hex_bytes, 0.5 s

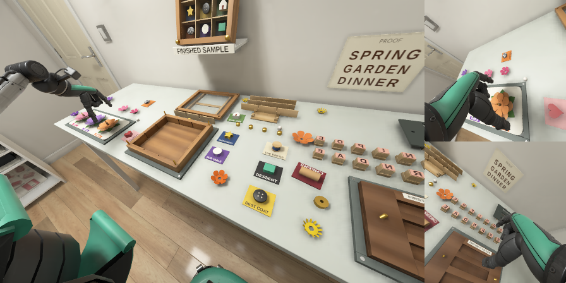R 369 198 111, 0 100 0, 51 0 86, 57, tips 15 -2 124, 15 96 125, 6 43 74, -10 40 66, -22 39 59. L -504 251 519, 2 100 1, 1 0 -100, 71, tips 15 11 123, 15 -105 124, 6 -43 74, -10 -40 66, -22 -39 60. Base. Head 31 30. Camera 1168, -10 68 72, 99 15 0

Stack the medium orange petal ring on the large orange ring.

8008008008008008006758008008008008008008008008008008008008008008008FF84780A7FE8008476977FD75E8197FF8B280C800800800800800800800800800800800800800800
